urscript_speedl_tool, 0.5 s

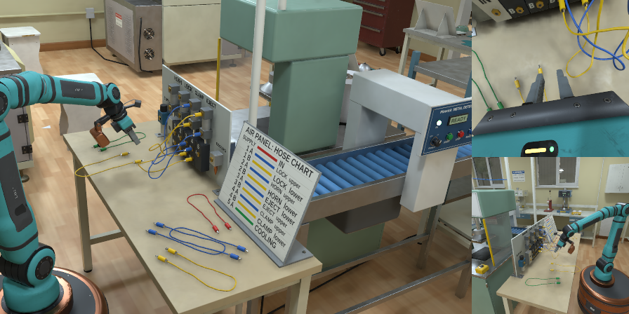R -351 856 1864, 41 88 24, 52 -1 -85, 26. Camera 984, 2 44 90, 100 -5 0

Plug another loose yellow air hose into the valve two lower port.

speedl(in_tool([-0.058, -0.059, 0.072, 0.02, 0.02, -0.01]), a=5)
rq_move(195)
